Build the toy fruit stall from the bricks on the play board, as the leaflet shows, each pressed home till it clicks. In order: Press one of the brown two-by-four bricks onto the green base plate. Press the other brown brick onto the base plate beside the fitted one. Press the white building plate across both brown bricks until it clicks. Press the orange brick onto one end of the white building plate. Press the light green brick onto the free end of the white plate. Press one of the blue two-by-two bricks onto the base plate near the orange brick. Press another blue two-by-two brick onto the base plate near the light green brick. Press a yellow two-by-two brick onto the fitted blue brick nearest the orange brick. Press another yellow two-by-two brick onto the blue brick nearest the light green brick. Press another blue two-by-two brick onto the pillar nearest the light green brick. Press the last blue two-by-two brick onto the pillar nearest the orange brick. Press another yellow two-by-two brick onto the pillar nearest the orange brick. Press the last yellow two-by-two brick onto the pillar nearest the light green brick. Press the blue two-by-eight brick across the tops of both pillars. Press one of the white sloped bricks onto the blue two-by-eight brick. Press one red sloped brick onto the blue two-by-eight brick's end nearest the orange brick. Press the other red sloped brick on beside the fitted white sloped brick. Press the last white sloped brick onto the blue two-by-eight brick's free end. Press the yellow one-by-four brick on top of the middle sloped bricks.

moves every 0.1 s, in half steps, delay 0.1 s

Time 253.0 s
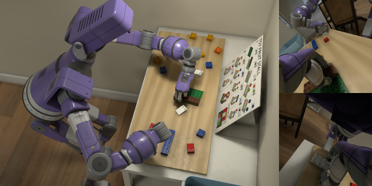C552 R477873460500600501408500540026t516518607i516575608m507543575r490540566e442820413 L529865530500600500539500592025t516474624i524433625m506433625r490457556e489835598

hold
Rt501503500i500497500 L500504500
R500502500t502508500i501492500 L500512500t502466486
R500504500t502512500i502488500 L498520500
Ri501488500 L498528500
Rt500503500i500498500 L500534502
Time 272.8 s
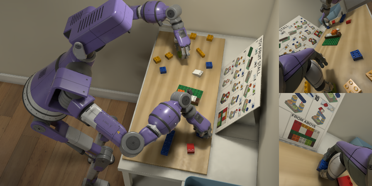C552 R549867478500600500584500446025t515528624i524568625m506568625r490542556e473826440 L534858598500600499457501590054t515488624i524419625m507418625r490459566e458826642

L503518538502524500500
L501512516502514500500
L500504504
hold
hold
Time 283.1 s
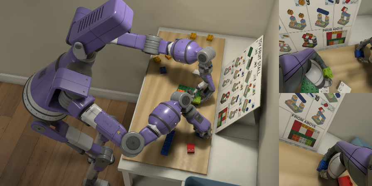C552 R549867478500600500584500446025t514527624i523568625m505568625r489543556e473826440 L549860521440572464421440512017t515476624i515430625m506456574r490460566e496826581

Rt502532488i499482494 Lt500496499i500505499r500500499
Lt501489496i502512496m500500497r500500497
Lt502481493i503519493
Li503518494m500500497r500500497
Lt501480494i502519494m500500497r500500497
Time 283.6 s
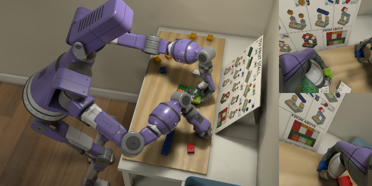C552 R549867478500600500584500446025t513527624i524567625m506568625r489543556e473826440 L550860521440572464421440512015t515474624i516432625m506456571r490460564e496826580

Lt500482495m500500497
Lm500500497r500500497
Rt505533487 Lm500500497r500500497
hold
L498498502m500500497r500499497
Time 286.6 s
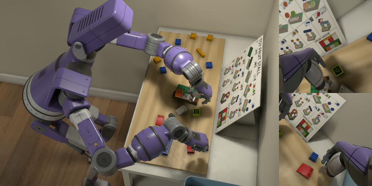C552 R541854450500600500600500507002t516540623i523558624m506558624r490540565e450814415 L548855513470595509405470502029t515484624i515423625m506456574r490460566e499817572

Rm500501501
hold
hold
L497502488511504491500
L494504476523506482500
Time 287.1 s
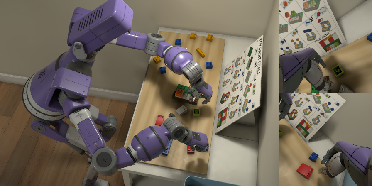C552 R541853450500600500600500507008t515535624i523558626m506559625r490540566e449814415 L548855513470595509405470502029t515484624i515423625m506456574r490460566e499817572

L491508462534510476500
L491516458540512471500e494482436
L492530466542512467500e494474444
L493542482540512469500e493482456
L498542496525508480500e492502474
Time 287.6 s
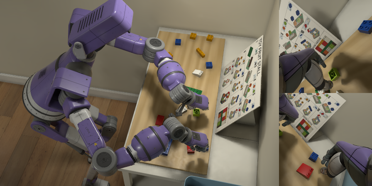C552 R540854450500600500600500507008t515535624i523558626m506559625r490540566e449814415 L547860505498590544400495506029t515484624i515423625m506456574r490460566e498813558

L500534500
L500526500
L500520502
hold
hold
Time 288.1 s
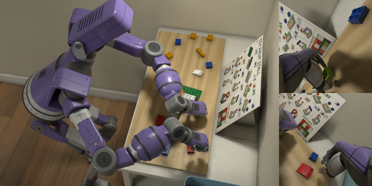C552 R540854450500600500600500507008t515535624i523558626m506559625r490540566e449814415 L547868506504587550400500508029t515484624i515423625m506456574r490460566e496815555

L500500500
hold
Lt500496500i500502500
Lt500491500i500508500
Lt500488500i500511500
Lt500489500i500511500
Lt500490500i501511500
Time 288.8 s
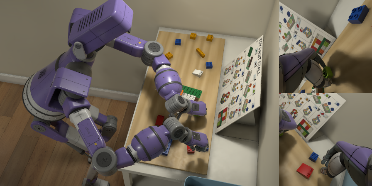C552 R540854450500600500600500507008t515535624i523558626m506559625r490540566e449814415 L547868506504587549400500508017t515475624i515430625m506456574r490460566e496815555

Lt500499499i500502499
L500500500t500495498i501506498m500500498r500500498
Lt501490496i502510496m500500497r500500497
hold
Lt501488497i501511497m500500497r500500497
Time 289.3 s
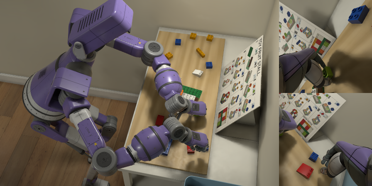C552 R540854450500600500600500507008t515535624i523558626m506559625r490540566e449814415 L547868506504587549400500508015t515474624i516432625m506456572r490460564e496815555

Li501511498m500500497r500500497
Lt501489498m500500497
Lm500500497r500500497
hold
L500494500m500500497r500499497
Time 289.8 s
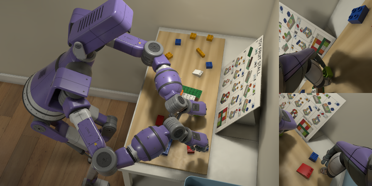C552 R540854450500600500600500507008t515535624i523558626m506559625r490540566e449814415 L547868506504587549400500508015t515474624i516432625m507456568r490460560e496815555

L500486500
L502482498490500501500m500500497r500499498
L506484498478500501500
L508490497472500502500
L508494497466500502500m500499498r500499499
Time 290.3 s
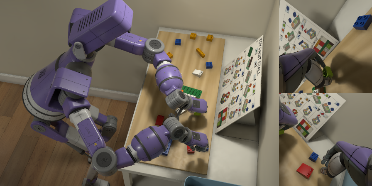C552 R540853450500600500600500507008t515535624i523558626m506559625r490540566e449814415 L548864505503592540400500508015t515474624i516432625m507456564r490458557e497814558

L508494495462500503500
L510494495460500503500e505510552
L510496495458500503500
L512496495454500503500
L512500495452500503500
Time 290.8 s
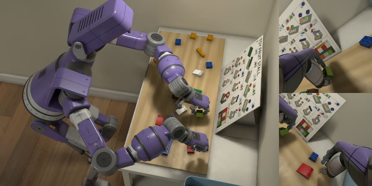C552 R540854450500600500600500507008t515535624i523558626m506559625r490540566e449814415 L550863502500600503400500508015t515474624i516432625m507455562r490457556e499818572

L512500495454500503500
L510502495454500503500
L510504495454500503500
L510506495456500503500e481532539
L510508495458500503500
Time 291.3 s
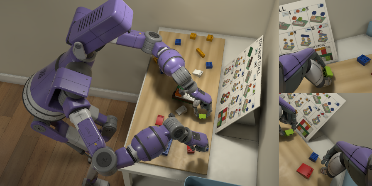C552 R540853450500600500600500507008t515535624i523558626m506559625r490540566e449814415 L553863499497592461400500508015t515474624i516432625m507455562r490457556e495828586

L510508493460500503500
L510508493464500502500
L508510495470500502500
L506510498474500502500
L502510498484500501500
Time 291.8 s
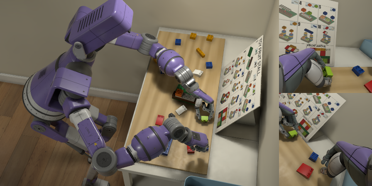C552 R540854450500600500600500507008t515535624i523558626m506559625r490540566e449814415 L555865496494574432400500508015t515474624i516432625m507455562r490457556e490836592

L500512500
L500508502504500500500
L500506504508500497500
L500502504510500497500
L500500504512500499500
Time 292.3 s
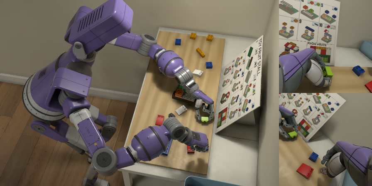C552 R540854450500600500600500507008t515535624i523558626m506559625r490540566e449814415 L555867497495573432400500508015t515474624i516432625m507455562r490457556e489838592

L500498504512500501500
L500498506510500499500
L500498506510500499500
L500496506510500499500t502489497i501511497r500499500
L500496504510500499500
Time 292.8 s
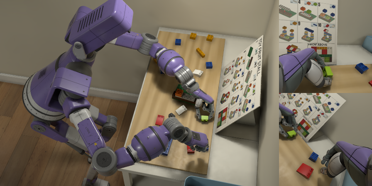C552 R540853450500600500600500507008t515535624i523558626m506559625r490540566e449814415 L555866498495579440400500508015t515474624i516432625m507455562r490457556e490836592

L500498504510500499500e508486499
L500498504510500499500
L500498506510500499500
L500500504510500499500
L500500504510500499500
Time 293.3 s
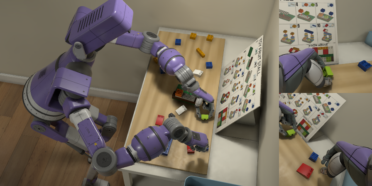C552 R540854450500600500600500507008t515535624i523558626m506559625r490540566e449814415 L556866500496585447400500508015t516474624i515433625m507455562r490457556e492833591

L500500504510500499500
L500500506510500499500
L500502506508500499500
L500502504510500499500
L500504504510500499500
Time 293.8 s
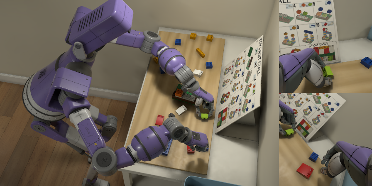C552 R540853450500600500600500507008t515535624i523558626m506559625r490540566e449814415 L556866501496589455400500508015t516474624i515433625m507455562r490457556e493831590

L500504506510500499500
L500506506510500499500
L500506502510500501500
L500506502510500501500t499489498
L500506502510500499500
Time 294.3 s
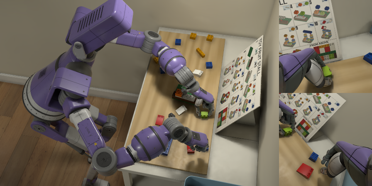C552 R540853450500600500600500507008t515535624i523558626m506559625r490540566e449814415 L556867503497593463400500508015t517474624i515433625m507455562r490457556e494829588

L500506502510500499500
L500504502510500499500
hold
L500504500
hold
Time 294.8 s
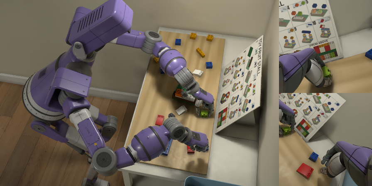C552 R540853450500600500600500507008t515535624i523558626m506559625r490540566e449814415 L556868504498595470400500508016t515475624i515433625m507455562r490457556e495828586

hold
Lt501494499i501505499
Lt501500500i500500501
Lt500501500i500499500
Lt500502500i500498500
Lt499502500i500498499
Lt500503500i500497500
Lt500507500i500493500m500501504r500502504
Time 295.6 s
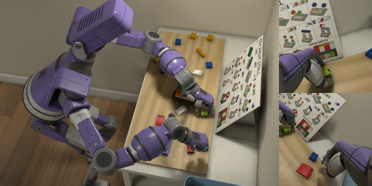C552 R540854450500600500600500507008t515535624i523558626m506559625r490540566e449814415 L556869504497595470400500508020t515477624i515430625m507455562r490457556e495828586

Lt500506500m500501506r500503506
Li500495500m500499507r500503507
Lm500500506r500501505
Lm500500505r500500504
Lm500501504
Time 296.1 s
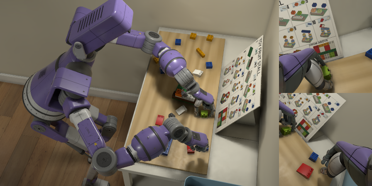C552 R540853450500600500600500507008t515535624i523558626m506559625r490540566e449814415 L556868504497595470400500508029t515483624i515423625m507456571r490460564e495828586

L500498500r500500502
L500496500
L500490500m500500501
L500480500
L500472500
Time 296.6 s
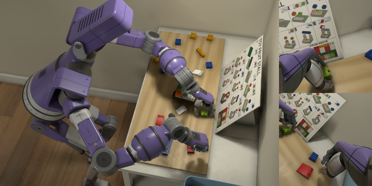C552 R540854450500600500600500507008t515535624i523558626m506559625r490540566e449814415 L556867504498595470400500508029t515484624i515423625m507456574r490460566e495827586

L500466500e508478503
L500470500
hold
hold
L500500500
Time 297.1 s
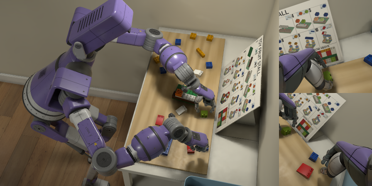C552 R540854450500600500600500507008t515535624i523558626m506559625r490540566e449814415 L556860504497595470400500508029t515484624i515423625m507456574r490460566e497824587

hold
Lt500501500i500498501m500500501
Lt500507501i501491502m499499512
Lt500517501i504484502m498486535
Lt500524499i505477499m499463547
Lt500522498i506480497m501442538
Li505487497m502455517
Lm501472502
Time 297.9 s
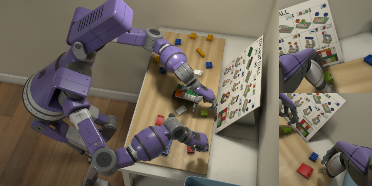C552 R540854450500600500600500507008t515535624i523558626m506559625r490540566e449814415 L556860504497595470400500508080t515506624i520399626m505424623r490460566e497824587

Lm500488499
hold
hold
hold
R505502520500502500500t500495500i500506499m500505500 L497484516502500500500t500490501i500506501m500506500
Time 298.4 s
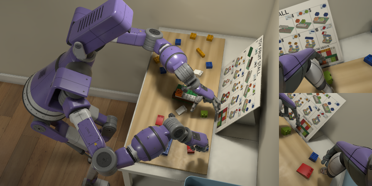C552 R540854450500600500600500507008t515535624i523558626m506559625r490540566e449814415 L556860504497595470400500508096t515512623i523394624m506394625r490460566e497824587

R513504543500504500500t500489500i500511499m500511500 L494468536504500500500t500484501i500511501m500512500
R519508571500506500500t500484500i500516500m500516500 L488466567506502500500t500485501i500512501m500512500
R524510591500506500500t500482500i500518500m500518500 L482470593508502499500t500488500i501512500m500512500
R529510602500506500500t500486500i500513500m500513500 L477472610508502499500i501512500m500512500e476480596
R531512608500508500500 L476474618508502501500t500493500i500511500m500512500e467476602
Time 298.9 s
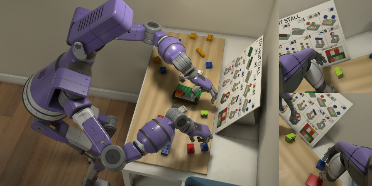C552 R545855464500600500600500503038t515520624i523573625m506574625r490540566e458817422 L553854518498597474400501509074t515496624i523407626m506407625r490460566e495821599

R529512610500508498500 L476476622508502501500t500493500i500501500m500501500e458476599
R529512606500508498500 L476478624508502501500t500481498i499505500m500505499r500500498
R526512596500508500500e551506573 L474482626508502499500t499500500i500501500m500501500r500501500
R521512579500506500500 L474490624508504499500t500489499i499509499m500510499r500500499
R516514559500506498500 L474496626508504501500t500508501i500501500m500501501r500500501
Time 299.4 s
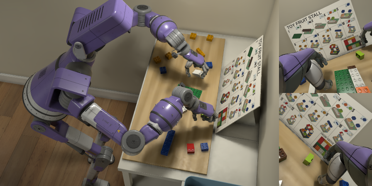C552 R553858493499600500600501495054t515512624i523581625m506581625r490540566e475821441 L547847551499598482401501511047t515480624i523418626m506418625r490460565e483815626

R510518537 L474502624508502501500
R505510518500502500500 L474510624508502499500
L474516624508502499500t500503500m500499500
L476522620508502499500
L476526622508502499500
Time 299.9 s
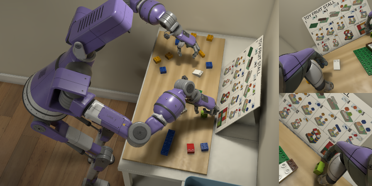C552 R556861502500600500600500492054t515512624i523581625m506581625r490540566e480823449 L540849586499599489401500513054t515487625i523419626m506419626r490460566e461808646

L476530622506502500500
L476532620508500499500
L479530606508500499500
R500502500 L484526585508502499500
L488524561506502500500
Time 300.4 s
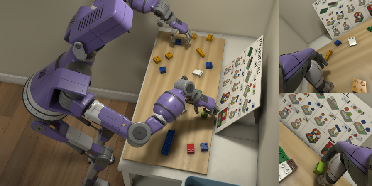C552 R556861502500600500600500492054t515512624i523581625m506581625r490540566e480823449 L534857619500600496401500515054t515488625i523419626m506419626r490460566e442800654

L491522541506502500500
L495514520
hold
hold
hold
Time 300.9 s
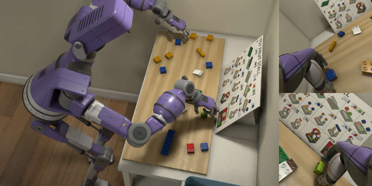C552 R556861502500600500600500492054t515512624i523581625m506581625r490540566e480823449 L532861629500600500401500516054t515488625i523419626m506419626r490460566e439798655

hold
R504486498t500502500i500499500m500498500 L500500500
R508474493500498498500t501507500i500498500
R519474485499488486500t500502500i500499500
R531486478500478474500
R525500480502478474500t500498500
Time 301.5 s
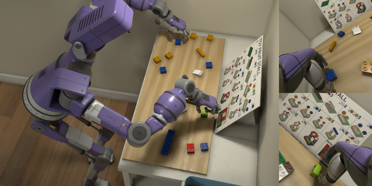C552 R558857500505600499600495496048t515516624i523579625m506580625r490540566e479821447 L532861629500600500401500516054t515488625i523419626m506419626r490460566e439798655

R513510487501484480500
R506508494501490488500
hold
hold
hold
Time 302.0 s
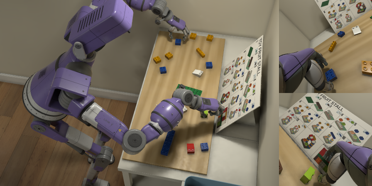C552 R562858497520598502598480509050t515514624i523580625m506579625r490540566e475824442 L532861629500600500401500516054t515488625i523419626m506419626r490460566e439798655

R500510502
R500520504
R500522504
R500518502e500502502
R500512506e504498504
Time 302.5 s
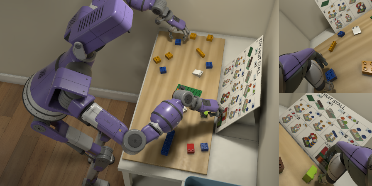C552 R563861498520598502598480509050t515514624i523580625m506579625r490540566e474826443 L532861629500600500401500516054t515488624i523419626m506419626r490460566e439798655

R501502512
R501500516
R501498516
R501498516
R501498516
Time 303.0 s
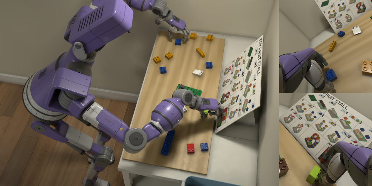C552 R563862501520598502598480509050t515514624i523580625m506579625r490540566e476826444 L532861629500600500401500516054t515488624i523419626m506419626r490460566e439798655

R501498516
R501498516
R501498518
R501498516
R501488508
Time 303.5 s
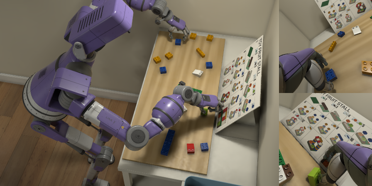C552 R563862506520598502598480509049t515515624i523580625m506579625r490540566e477826448 L532861629500600500401500516054t515488625i523419626m506419626r490460566e439798655

R500476498
R500478496
hold
hold
hold
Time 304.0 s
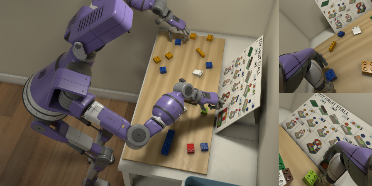C552 R563858506520598502598480509050t515514624i523580625m506579625r490540566e478824448 L532861629500600500401500516054t515488625i523419626m506419626r490460566e439798655

R485504509499516510500t500498500i500502500m500502500
R469508518499532522500 L500500500500498500500
R469512520500536526500
R479516513502534526500e519492541
R488512507501522516500
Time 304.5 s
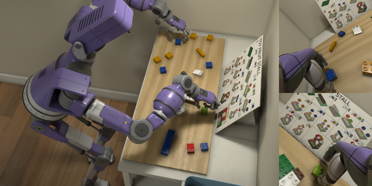C552 R557860509505600500599495487053t515513624i523581625m506581625r490540566e481825454 L532861629500600500401500515054t515488625i523419626m506419626r490460566e439798655

hold
hold
R500500500500500500500
R500502500t500503500i500497500m500497500 L502502500t500497500i500503500m500503500
R502514500t500509500i500492500m500492500 L504514500t500491500i500508500m500509500
R504526498t500512500i500488500m500488500 L504526498500502502500t500488500i500512500m500512500
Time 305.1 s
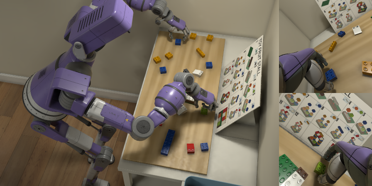C552 R556862510500600500598500481051t515514624i523580625m506580625r490540566e483824457 L533862629500600500401500515051t515486625i523420626m506420626r490460566e439798655

R502528498t500511500i500488500m500488500 L502528498t500488500i500512500m500513500
R500522500t500510500i500489500m500488500 L502520500t500489500i500513500m500513500
R500512500t500510500i500489500m500488500 L500512500t500489500i500512500m500511500
Rt501504499i500498500m500498499 Lt500494498i500503499m500503498
Rt502518494i499493497m499492495r500500497 Lt502480493i499507496m500508495r500500498
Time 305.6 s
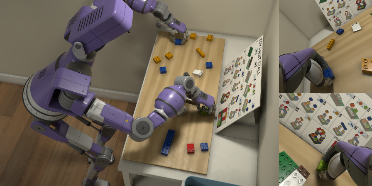C552 R557867509500600500598500481027t515524625i524567626m507567627r490540566e482826458 L533866629500600500401500516027t515476626i524434627m506434627r490460566e441800655

Rt503531488i498487495m499487493 Lt503467487i498513494m499513492r500500497
Rt504533487i498485495m499485493r500500497 L498504500500500500500t504466486i498516494m499516492
Rt504534487i498482495m499482493r500500497 Lt504466487i497518495m499517493r500500497
R500502500r500500497 Lr500500497
Ri498482494
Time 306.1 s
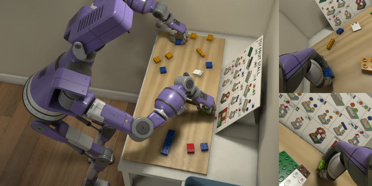C552 R557867510500600500598500481025t515527624i524567625m506567625r490540562e482826458 L533867629500600500401500516025t515474624i523433625m506433625r490460562e441800655

R500500500r500500497 Li498518494r500500497
R500486500
R498466502500502500500
R495444508500508500500t504534486r500501498 Lr500499498
R485436519500512500500
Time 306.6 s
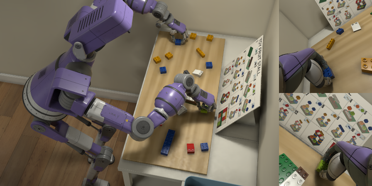C552 R556862510500600500598500479025t515526624i524566625m506566625r490540558e482825458 L533867629500600500401500516025t515474624i523434625m506434625r490460559e441800655

R467450540500514500500e513480521
R450478557500514500500r500501499 Lr500499499
R450496557500514500500
R457504547500514502500
R470512534500512502500r500501499 Lr500499499
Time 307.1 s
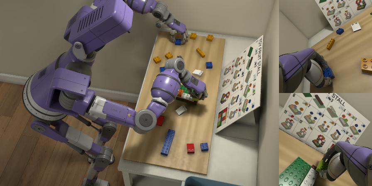C552 R546854522500600500594500466025t515526624i524566625m506567625r490542556e485822465 L533867629500600500401500516025t515474624i523434625m506434625r490458557e441800655

R483518519500510502500
R493514509
hold
hold
hold
R502502500498500498500
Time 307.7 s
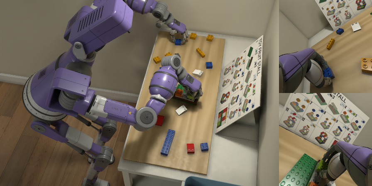C552 R542856526499600501592501461025t515526624i524566625m506567625r490543556e486825470 L533867629500600500401500516025t515474624i523434625m506434625r490457556e441800655

R502506498
R502510500500500498500
R502512500
R500508500
hold
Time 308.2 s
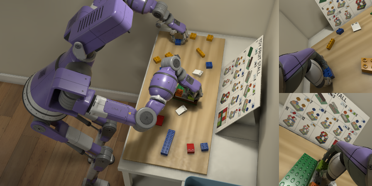C552 R543858526501600500592499461025t515526624i524566625m506567625r490543556e485826469 L533867629500600500401500516025t515474624i523433625m506433625r490457556e441800655

hold
R500510500
R498518500
R498524500
R498528500
hold
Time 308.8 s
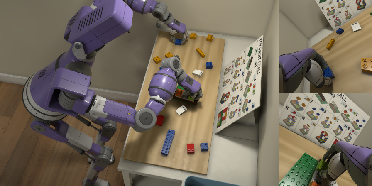C552 R543859526502600500592499461025t515526624i524566625m506567625r490543556e485827469 L533867629500600500401500516025t515474624i523433625m506434625r490457556e441800655

hold
R498516500
R500508500
R500504500
R500504500e502494498
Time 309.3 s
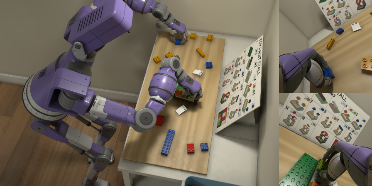C552 R543859526501600500592499461025t515526624i524566625m506566625r490543556e485827469 L533867629500600500401500516025t515474624i523434625m506434625r490457556e441800655

hold
hold
R500500500t503526491i498487496m500487495 L501484490
R500496500t501509498i499496499m500495499 L500468474
R500494500t500499500i500501500m500501500 L500468442500504500500
